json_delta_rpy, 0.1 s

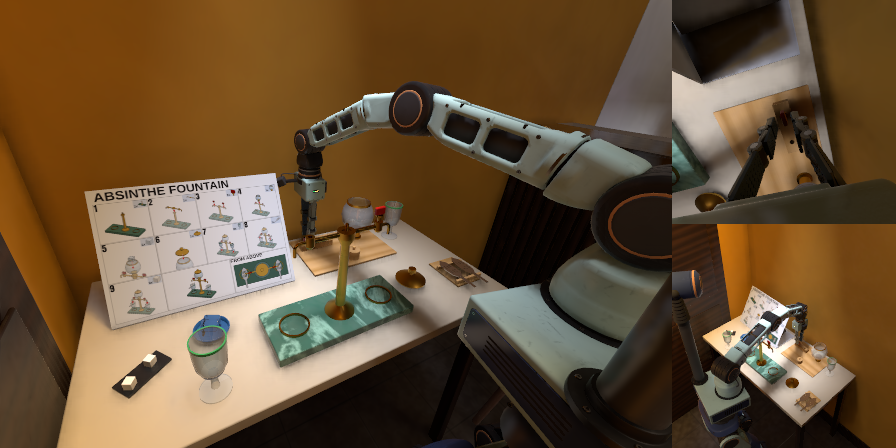R 658 275 71, 0 0 -100, 98 20 0, 26. Base. Camera -164 459 535, 84 -28 -46, -29 -96 6

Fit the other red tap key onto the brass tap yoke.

{"arm": {"position": {"x": -0.2, "y": 0.0, "z": -3.7}}}
